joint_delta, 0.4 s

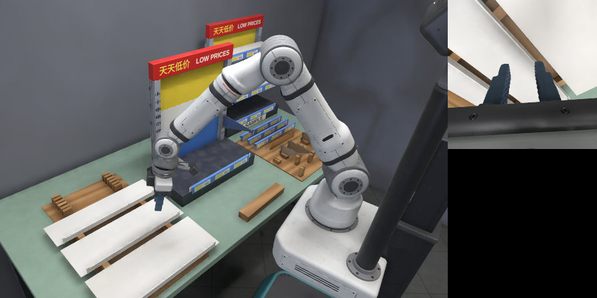R joints -31 32 108 4 31 -16, 523 285 171, 11 11 -99, -69 73 0, 30. Torso joints 450. Base. Camera -20 883 937, 40 -72 -57, -84 -53 8

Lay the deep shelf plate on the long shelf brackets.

R391547525631403244500 B500500500
